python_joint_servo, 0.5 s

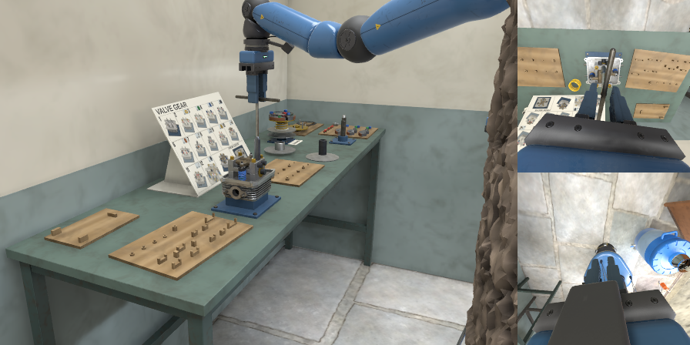R joints 53 -1 111 0 -110 1, 284 -488 96, 0 0 -100, -81 -58 0, 16. L joints -3 62 48 0 -109 10, 727 185 314, 0 0 -100, -13 99 0, 26. Torso joints 724. Base. Camera -104 1084 484, 65 -70 -30, -74 -68 0
right.servo_j([0.930, -0.019, 1.943, 0.001, -1.927, 0.018])
right.gripper.move(0.016)
left.servo_j([-0.047, 1.073, 0.835, -0.002, -1.909, 0.180])
left.gripper.move(0.026)
torso.move(0.724)
base.move(0.000, 0.000, 0.000)

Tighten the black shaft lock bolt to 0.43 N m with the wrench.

right.gripper.move(0.015)
left.servo_j([-0.047, 1.076, 0.832, -0.002, -1.909, 0.181])
left.gripper.move(0.001)
